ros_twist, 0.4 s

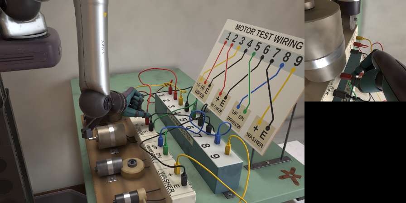R 376 -220 88, 82 2 -57, 2 100 6, 0, tips 10 42 124, 16 57 127, 6 45 62, -10 43 56, -22 41 51. Base. Camera 148 -930 489, 30 85 -43, 94 -33 0

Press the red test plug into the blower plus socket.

twist: {linear: {x: -0.002, y: 0.004, z: 0.014}, angular: {x: 0.00, y: 0.00, z: 0.00}}
gripper: {position: 0.000}
thumb: {thumb_x: -0.001, thumb_y: -0.019, thumb_z: 0.006}
index: {index_x: -0.003, index_y: 0.020, index_z: 0.009}
middle: {middle_x: 0.000, middle_y: -0.001, middle_z: 0.005}
ring: {ring_x: 0.000, ring_y: 0.001, ring_z: 0.004}
little: {little_x: 0.000, little_y: -0.001, little_z: 0.005}
cmd_vel: {linear: {x: 0.000, y: 0.000}, angular: {z: 0.000}}
